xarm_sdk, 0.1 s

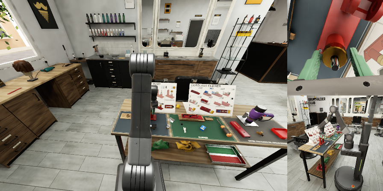R 546 -131 935, 0 0 -100, 96 28 0, 51. Base. Camera -80 -8 1551, 82 -7 -57, -8 -100 0
arm.set_servo_cartesian([546.0, -131.4, 935.5, 179.7, -0.1, 106.2])
arm.set_gripper_position(395)
base.move(0.0, 0.0, 0.0)

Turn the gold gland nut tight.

arm.set_servo_cartesian([546.0, -131.1, 935.3, 179.8, -0.1, 106.3])
